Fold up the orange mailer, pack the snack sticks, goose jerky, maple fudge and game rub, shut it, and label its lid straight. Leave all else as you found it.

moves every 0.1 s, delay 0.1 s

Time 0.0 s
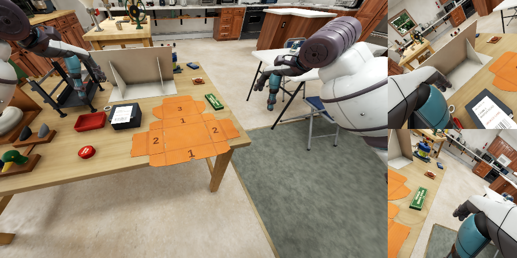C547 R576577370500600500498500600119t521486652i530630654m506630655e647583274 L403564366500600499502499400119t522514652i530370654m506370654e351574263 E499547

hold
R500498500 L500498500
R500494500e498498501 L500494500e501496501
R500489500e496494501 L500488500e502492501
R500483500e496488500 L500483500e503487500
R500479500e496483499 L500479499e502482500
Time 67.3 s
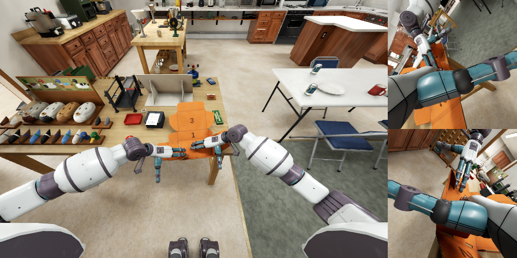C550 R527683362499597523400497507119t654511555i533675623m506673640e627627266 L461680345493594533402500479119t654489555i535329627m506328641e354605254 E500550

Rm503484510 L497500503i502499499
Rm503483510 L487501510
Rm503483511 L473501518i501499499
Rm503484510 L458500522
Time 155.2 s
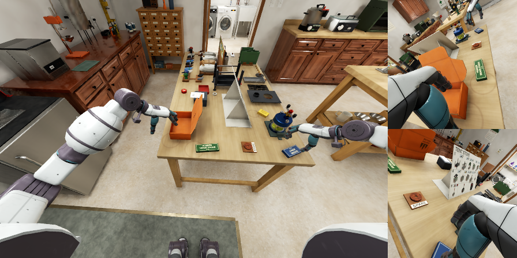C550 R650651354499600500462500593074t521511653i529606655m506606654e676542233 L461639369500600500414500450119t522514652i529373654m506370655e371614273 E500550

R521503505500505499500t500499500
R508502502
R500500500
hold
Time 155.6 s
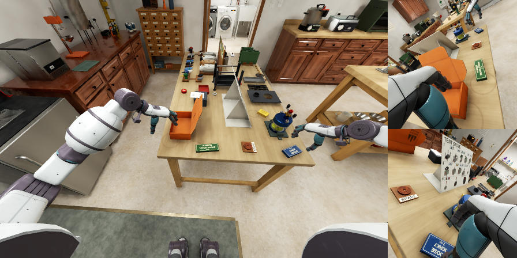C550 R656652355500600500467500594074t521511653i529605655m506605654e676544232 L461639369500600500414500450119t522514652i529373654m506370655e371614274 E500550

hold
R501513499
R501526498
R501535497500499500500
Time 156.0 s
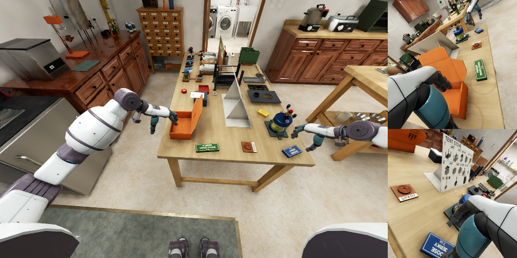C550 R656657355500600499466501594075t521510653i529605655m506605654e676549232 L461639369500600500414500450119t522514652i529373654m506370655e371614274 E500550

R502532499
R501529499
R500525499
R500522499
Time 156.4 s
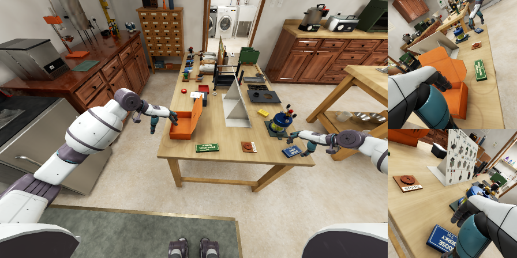C550 R656669354500600500465500594075t521510653i529605655m506605654e674562231 L461639369500600500414500450119t522514652i529373654m506370655e371614274 E500550

R500521499
R500520499
R501515500
R500508500
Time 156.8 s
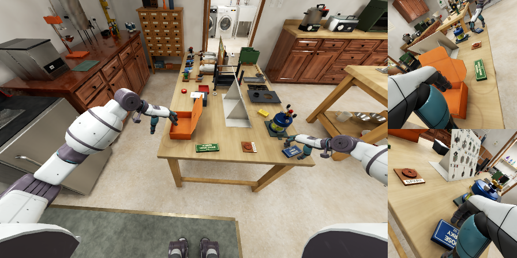C550 R656676354500600500465500594075t521510653i529605655m506605654e672570230 L461639369500600500414500450119t522514652i529373654m506370655e371614274 E500550

hold
hold
R500500500
hold
Rt500504500i500497500m500497500
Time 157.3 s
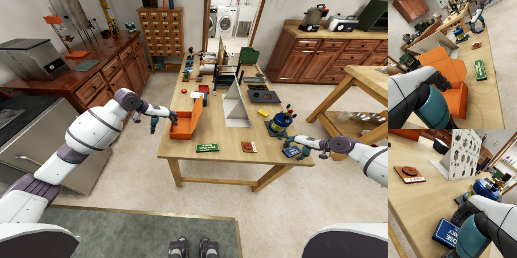C550 R656677354500600500465500594075t521510653i529605655m506605654e672570230 L461639369500600500414500450119t522514652i529373654m506370655e371614274 E500550

Rt500505500i500495500m500495500
Rt500505500m500495500
Rt500505500i500495500m500495500
Rt500504500i500495500m500495500
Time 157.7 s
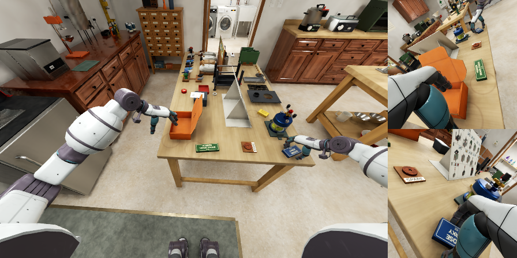C550 R656677354500600500465500594064t521516653i529600655m506600655e672570230 L461639369500600500414500450119t522514652i529373654m506370655e371614274 E500550

Rt500504500i500495500m500495500
Rt500504500i500495500m500495500
Rt500504500i500495500m500495500
Rt500504500i500495500m500495500
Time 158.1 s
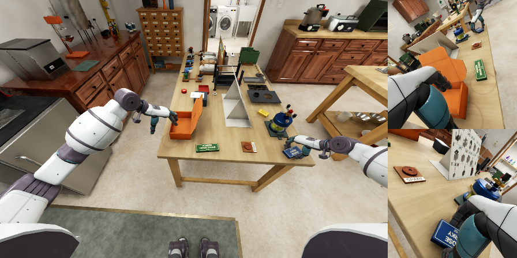C550 R656677354500600500465500594053t522520653i529594655m506594655e672570230 L461639369500600500414500450119t522514652i529373654m506370655e371614274 E500550

Rt500499500i500499500m500499500
Rt500504500i500498500
Rt500509499i500496499m500498499
Rt501513499i500493499m500497499
Rm500496499
Rt501512498i500492499m500495499
Ri500491499m500494499
hold
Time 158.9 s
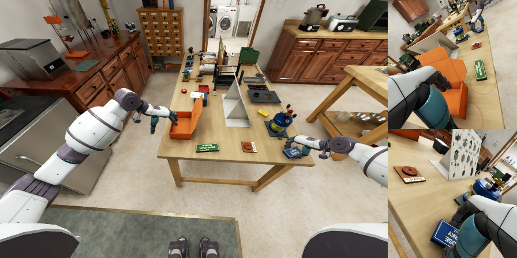C550 R656677354500600500465500594050t522522653i529592655m506592654e672570230 L461639369500600500414500450119t522514652i529373654m506370655e371614274 E500550

Rm500495499
hold
R500498500 L498500500
R500488500 L490500500
R499474501 L478500500
R497456501 L462500500
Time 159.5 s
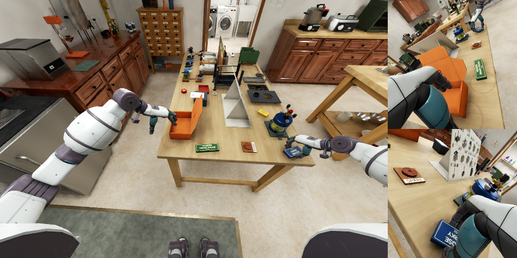C550 R656672354500600500466500594050t522522653i529591655m506592655e673566230 L457639369500600500414500450119t522514652i529373654m506370655e368613272 E500550

R491447499 L451500499
R473448499 L444501499
R453460498500501501500 L444500500
R437476498 L451501500
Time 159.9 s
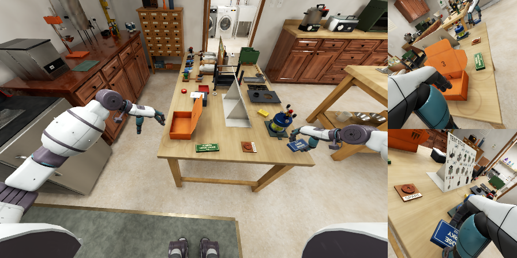C550 R647653354500600500466500594050t522522653i529591655m506592655e676544233 L436639369500600500414500450119t522514652i529373654m506370655e359606263 E500550

R431486498499502501500 L462500500
R429491498 L478500500
R430491498500502501500
R430490498500502501500
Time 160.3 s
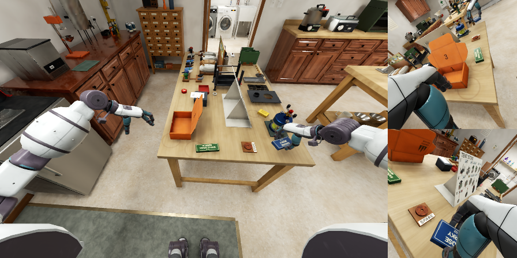C550 R618648353500600500469500595050t522522653i529591655m506592655e675555232 L426639369500600500413500450119t522514652i529373654m506370655e355603259 E500550

R429491497500502500500
R429491497500502500500
R429490498
R429490498500501501500
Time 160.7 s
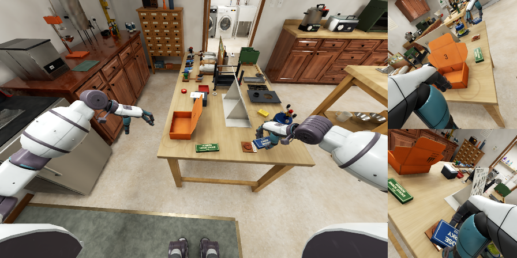C550 R590644351500600500471500596050t522522653i529591655m506592655e668581235 L426639369500600500414500450119t522514652i529373654m506370655e355603260 E500550

R428491497500502500500
R429491497500502500500
R428491498500502500500
R429491498 L499500500
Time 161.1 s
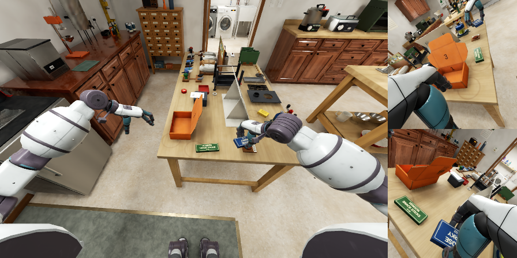C550 R562640350500600500474500597050t522522653i529591655m506592655e654606249 L426639369500600500414500450119t522514652i529373654m506370655e355603260 E500550

R428491498500501500500
R429490498500502500500
R429490497
R429490497500502500500
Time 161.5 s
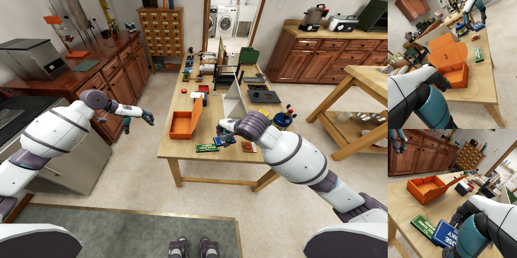C550 R537637349500600500476500597050t522522653i529591655m506592655e637620262 L426639369500600500414500450119t522514652i529373654m506370655e355603259 E500550

R429491498e436525544
R429493500500502500500e433520543
R429495503500503500500e432516539
R430501509500504500500e430513534
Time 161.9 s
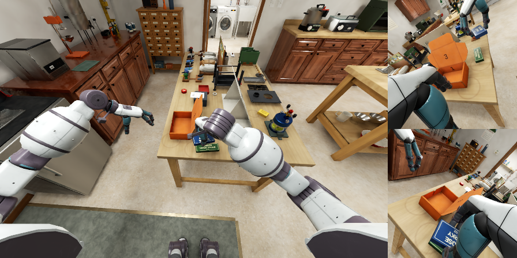C550 R504633349500600500480500598050t522522653i529591655m506592655e604633283 L426639369500600500414500450119t522514652i529373654m506370655e355603259 E500550

R433507518500505500500e432509529
R438516527500507500500e437506524
R444521535500508500500e443502520
R455525545501508501500e452498518
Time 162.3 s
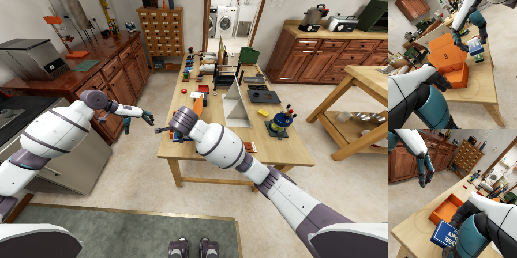C550 R479638358501600499489501599050t522522653i529591655m506592655e578635293 L426639369500600500414500450119t522514652i529373654m506370655e355603259 E500550

R468525555501508501500e462494517
R487524562501507501500e476490517
R502519567501505501500e487487518
R512517566501504501500e495486516
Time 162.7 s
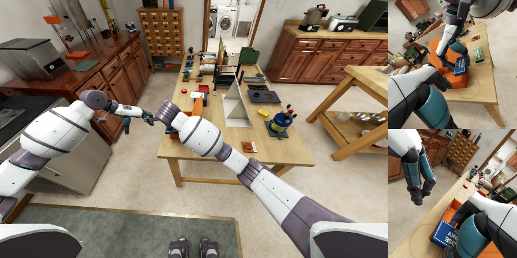C550 R470646382501600499498501600050t522522653i529591655m506592655e566631301 L426639369500600500414500450119t522514652i529373654m506370655e355602259 E500550

R516517561501504501500e497487515
R516513553502503501500t500512499
R514511542502502501500
R509506525
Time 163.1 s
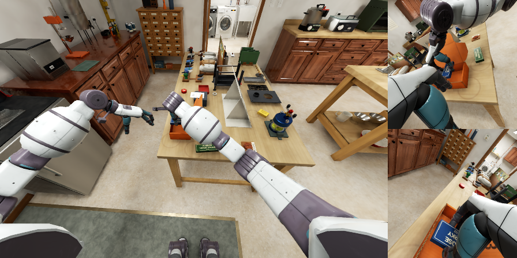C550 R474652403500600499502501600050t522522653i529591655m506592655e563626307 L426639369500600500414500450119t522514652i529373654m506370655e355603259 E500550

hold
hold
hold
hold
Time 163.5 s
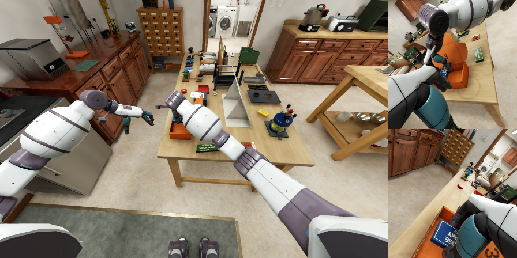C550 R475652405500600500503500600050t521522653i529591655m506592655e563626308 L426639369500600500414500450119t522514652i529373654m506370655e355603259 E500550

hold
R500500501500501500500
R501500501
hold
R501501500
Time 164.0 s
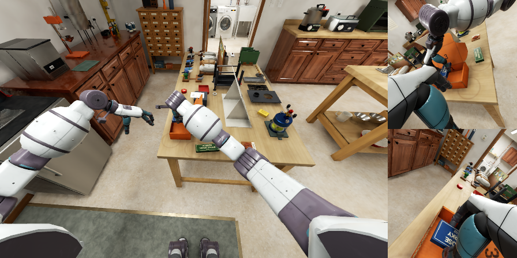C550 R476652406500600500504500600050t521522653i529591655m506592655e563626307 L426639369500600500414500450119t522514652i529373654m506370655e355603259 E500550

hold
hold
hold
R503510501
R506521501
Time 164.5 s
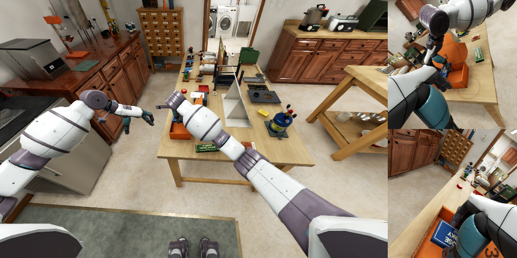C550 R476653406500600500504500600050t521522653i529591655m506592655e563626307 L426639369500600500414500450119t522514652i529373654m506370655e355603259 E500550

R506533501
R503535501e503507492
R501534500
R501530499
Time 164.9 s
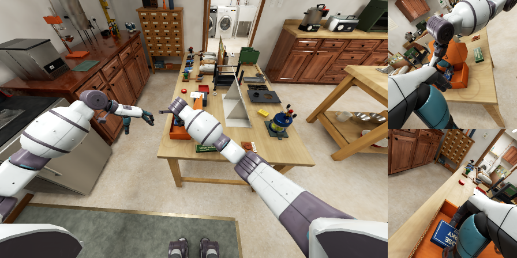C550 R478665406500600500503500600050t521522653i529591655m506592655e564629304 L426639369500600500414500450119t522514652i529373654m506370655e355603259 E500550

R500524499
R500516500
R500510500
R500509500
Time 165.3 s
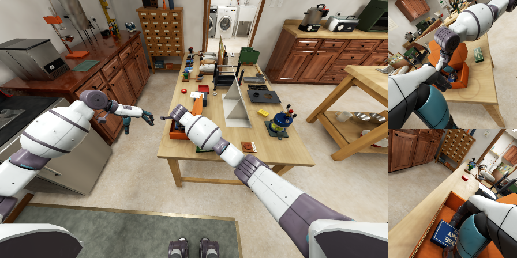C550 R478674406500600500504500600050t521522653i529591655m506592655e564631302 L426639369500600500414500450119t522514652i529373654m506370655e355603259 E500550

hold
hold
hold
hold
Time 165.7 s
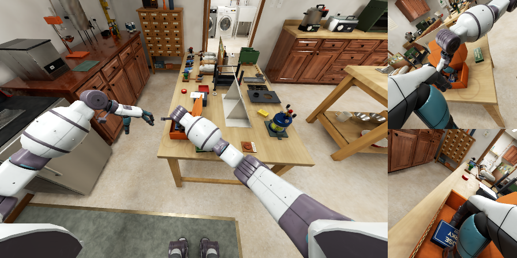C550 R477675407500600500504500600049t521521653i529591655m506592654e563631302 L426639369500600500414500450119t522514652i529373654m506370655e355603260 E500550

hold
Rt500506499i500496499m500498499
Rt501500500i500499500m500499500
R500502500t500499500i500501500m500501500
hold
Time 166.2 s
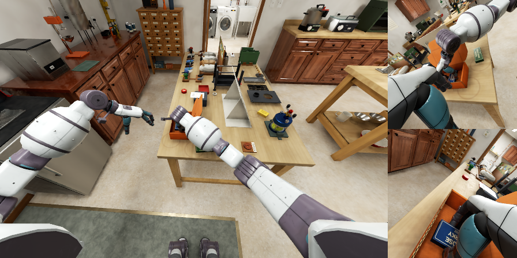C550 R478675407500600500504500600051t521520653i529591655m506592654e563631302 L426639369500600500414500450119t522514652i529373654m506370655e355603260 E500550

Rt500499500i500501500m500501500
Ri500502500m500502500
Rt500497500i500504500m500504500
Ri500504500m500503500
Rt500497500i500504500
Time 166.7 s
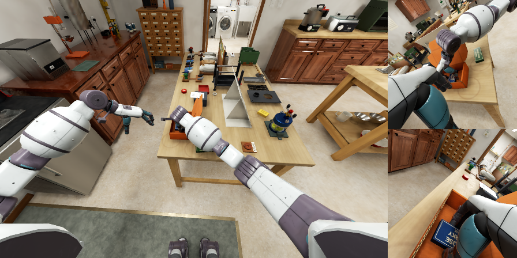C550 R478675406500600500504500600057t521518653i529594655m506596654e563631302 L426639369500600500414500450119t522514652i529373654m506370655e355603259 E500550

Rt500499500i500503500
hold
R500495500 Lt500497501i500502500m500504500
R500485500 Lt500493502i500506500m500507500
R500475501t500501500 Lt500490501i500508500m500510500
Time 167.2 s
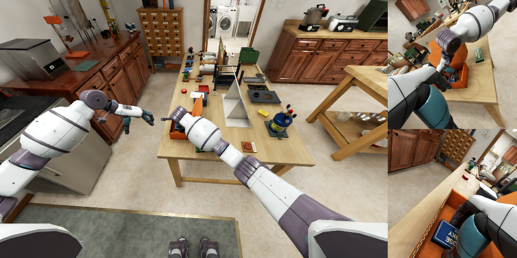C550 R478675406500600500504500600060t521516653i529597654m506597654e563631301 L426639369500600500414500450119t522514652i529375655m506370655e355603259 E500550

R500470500t500502500e503491509 Lt500489501i501507499m500510500
R499470500 Lt500489500i501507499m500511500
R499469500t500502500i500499500 Lt499490500i500508500m500511500
R495467500 L506501498500498500500t499490500i500509500m500511500
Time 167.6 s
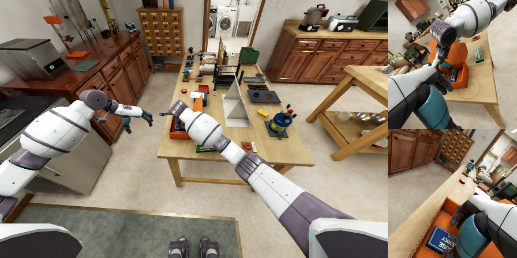C550 R477663407500600501504499600059t521518653i529597654m506597654e564628305 L426639369500600500414500450093t522499654i530386655m506385655e355603260 E500550

R489462500 L516502493500495500500t500491500i500505500m500505500
R486452500 L531502487500490500500t500497500i500504500m500505500
R491442499499502500500e490480520 L544503481500486500500t500498500i500503500
R497433500499503500500e492476523 L556504476500483500500t500501500i500501500m500501500
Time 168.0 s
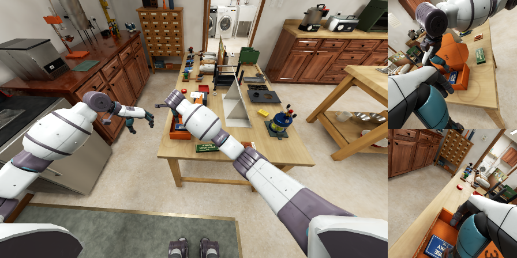C550 R474646406500600500504500600058t521519653i529597654m506597654e561622311 L434640366500600500419500442076t521490654i530394655m506394655e357606258 E500550

R500430501500504500500e491474524 L563505474501481500500t500496500i500503500m500501500e522531498
R507433502500504499500e502466528 L567506473500479500500t500500499i500501500e532539501
R518435505499505499500e524451535 L567506472500479499500e541543505
R535445509500506500500e548440535 L567503473501479499500t500497500i500503500m500502500
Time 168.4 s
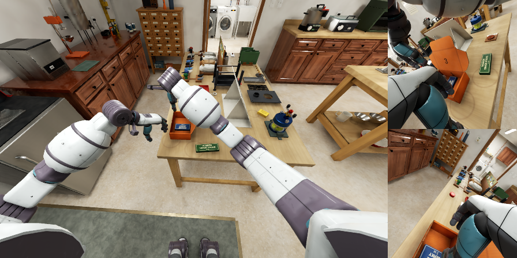C550 R475619406500600501509499600058t521519653i529597655m506597654e563608322 L459642356500600499438499422073t521489653i530396655m506395655e368620259 E500550

R553466511499508500500e560448523 L568505472500479500500t500499500i500499500m500501500
R566485513499508500500e558471506 L568501473500479501500i500499500
R571495514499508501500e550489494 L566493474500479501500m500499500
R570499514499507501500e545498488 L553476479500482500500
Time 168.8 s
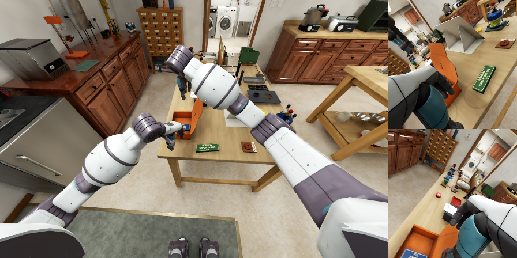C550 R496606411500600501519499598058t521519653i529597655m506597654e584595326 L485643345500600500463500407071t521488653i530396655m506396655e392637263 E500550

R569500514499507500500e542498487 L535453488500487500500
R569500514500507499500e540497486 L526444503500491501500
R568501514500508500500e539497485 L531451520500490501500
R569501514500508500500e537496485 L543470534499488501500
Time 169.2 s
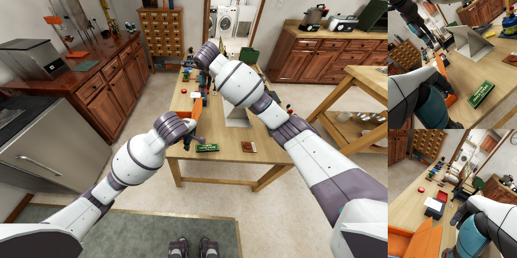C550 R524606417500600500529500596058t521519653i529597655m506597654e601594321 L501625342501600501481501402072t521488653i530396655m506396655e415639281 E500550

R570501514500508500500e535495485 L552490542499487501500e559485549
R570500514500507499500e533494485 L551512541499487501500e537480541
R569499514500507500500e531493485 L542534535500488501500e514481528
R567500513500507500500e528493485 L526552524501491500500e502495506
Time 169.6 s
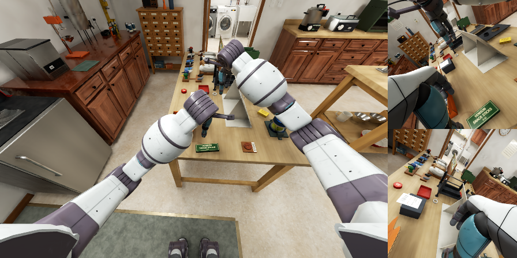C550 R551606422500600500539500592058t521519653i529597655m506597654e614591315 L519623357500600499500499400072t521488653i530396655m506396655e431632297 E500550

R567500513501508499500e527492486 L511562513501495500500e495510486
R568499513501508499500 L502561504e491516477
R569499513501508500500 L499553501500499500500e489514478
R569498513500507500500e516495490 L499537501
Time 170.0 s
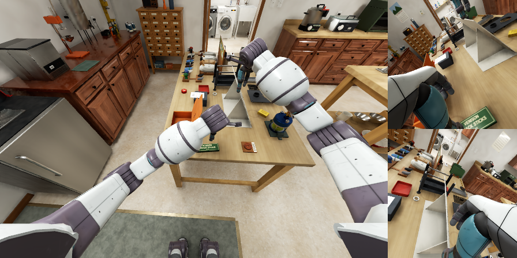C550 R579606428500600500549500587058t521519653i529597655m506597654e625588310 L525646362500600500507500400072t521488653i530396655m506396655e430636291 E500550

R569500513500507500500e512497491 L499519501
R569502514500508499500e512494493 L499507500
R568500514501508499500
R568501513501507499500
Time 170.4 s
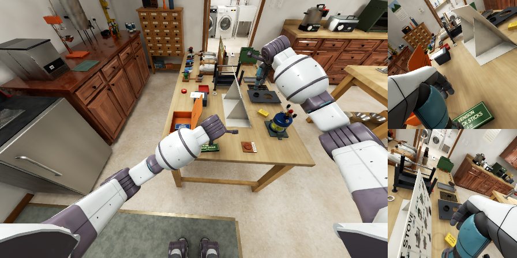C550 R607606434499600499557501582058t521519653i529597655m506597654e629585307 L525652362500600500507500400072t521488653i530396655m506396655e429637289 E500550

R568505513501507499500
R562516512501508499500
R552534510500508499500
R535552507500506499500e497510497 L500501500
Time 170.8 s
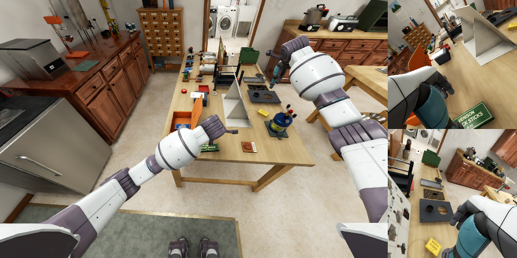C550 R633610439499600500566501575058t521519653i529597655m506597654e631583307 L525653362500600500507500400072t521488653i530396655m506396655e429638289 E500550

R517564504501505499500e495517495
R505567501501504499500
R499566500501503499500
R498558500501503499500
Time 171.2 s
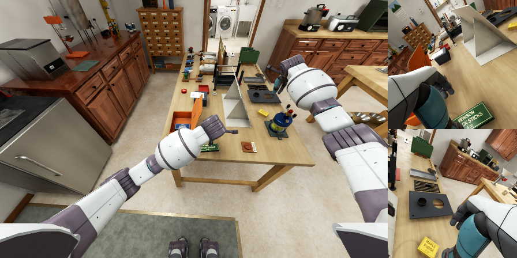C550 R640634441500600499571501571058t521519653i529597655m506597654e628590306 L525653362500600500507500400072t521488653i530396655m506396655e429638289 E500550

R498549500
R499534500
R500517499500501500500
hold
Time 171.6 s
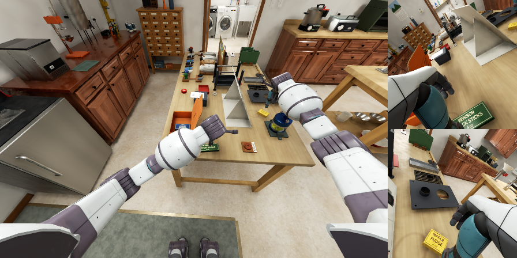C550 R640652441500600500572500569058t521519653i529597655m506597654e624595305 L525653362500600500507500400072t521488653i530396655m506396655e429637289 E500550

hold
hold
hold
hold
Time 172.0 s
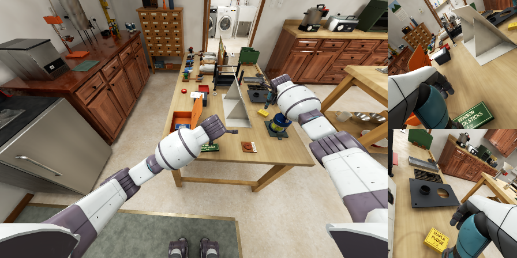C550 R640652441500600500573500569058t521519653i529597655m506597654e624595306 L525653362500600500507500400072t521488653i530396655m506396655e429638289 E500550

R500513504500501500500t500497500i500504500m500504500 L500513499
R500525507500502500500t500494500i500507500m500507500 L500526498
R500535508500502500500 L499535497500499500500
R500532509501502499500 L499532499
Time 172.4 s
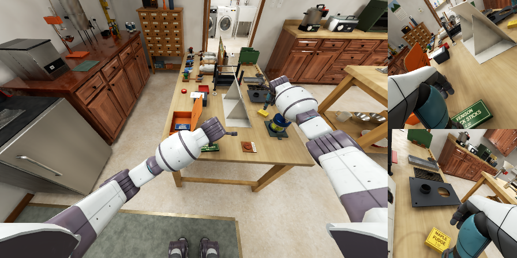C550 R640659442499600499574501567066t521515653i529602655m506602654e619597309 L525660362500600499507499400072t521488653i530396655m506396655e428640286 E500550

R501528506 L500528499e495505491
R500525503500501500500 L500525499
R501522501 L500522499
R499521501 L500521500
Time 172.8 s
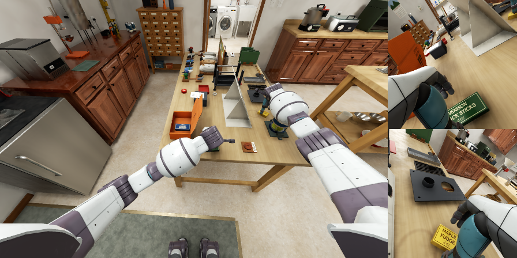C550 R640669444500600499575501566070t521513653i529603654m506603654e613598312 L525670361500600500508500400072t521488653i530396655m506396655e427642282 E500550

R500519499 L500519500
R500516499 L500515500
R500508500 L500508500
hold
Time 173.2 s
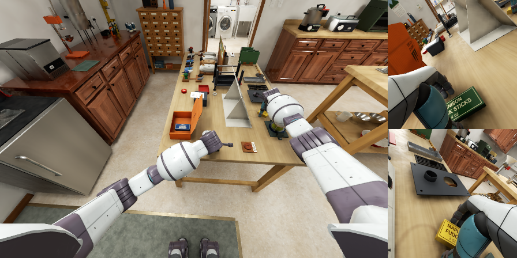C550 R640676444500600500575500566070t521513653i529603654m506603654e610599313 L525677361500600500508500400072t521488653i530396655m506396655e427643280 E500550

hold
hold
Rt500505500i500496500m500497500 Lt500496500i500503500m500504500
Rt500507500i500495500m500495500 Lt500494500i500504500m500505500
R500501500 Li500504500m500505500
